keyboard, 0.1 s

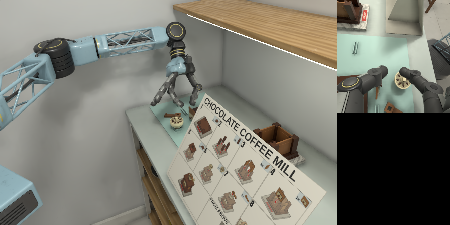R 29 509 899, 11 77 -63, -94 -12 -31, 24, tips 0 -25 176, 30 124 157, 0 23 178, -30 125 157. Base. Camera 1438, -4 52 85, 100 8 0

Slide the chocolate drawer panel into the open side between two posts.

> d9 f2 w7 k1 j1
